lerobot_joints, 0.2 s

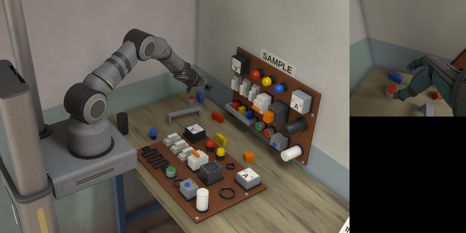R joints -16 59 3 77 63 -3 -21, 643 228 81, 12 48 -87, 96 -27 -2, 67, tips 12 -1 104, 18 79 106, 4 79 105. Torso joints 592. Base. Camera -361 -1138 1081, 45 70 -56, 84 -54 0
{"j1.pos": -16.5, "j2.pos": 58.8, "j3.pos": 3.5, "j4.pos": 77.2, "j5.pos": 62.7, "j6.pos": -2.5, "j7.pos": -20.7, "grip.pos": 84, "thumb_x.pos": 12.3, "thumb_y.pos": -1.1, "thumb_z.pos": 104.2, "index_x.pos": 17.8, "index_y.pos": 78.9, "index_z.pos": 105.5, "middle_x.pos": 3.9, "middle_y.pos": 78.7, "middle_z.pos": 105.1, "t1.pos": 591.8, "forward.pos": 0.0, "left.pos": 0.0, "turn_left.pos": 0.0}

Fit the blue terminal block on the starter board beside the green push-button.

{"j1.pos": -20.5, "j2.pos": 65.9, "j3.pos": -1.3, "j4.pos": 68.4, "j5.pos": 70.8, "j6.pos": -0.3, "j7.pos": -23.8, "grip.pos": 84, "thumb_x.pos": 12.5, "thumb_y.pos": -1.1, "thumb_z.pos": 104.2, "index_x.pos": 17.9, "index_y.pos": 79.0, "index_z.pos": 105.5, "middle_x.pos": 3.9, "middle_y.pos": 78.9, "middle_z.pos": 105.1, "t1.pos": 592.8, "forward.pos": -0.2, "left.pos": 0.1, "turn_left.pos": 0.0}
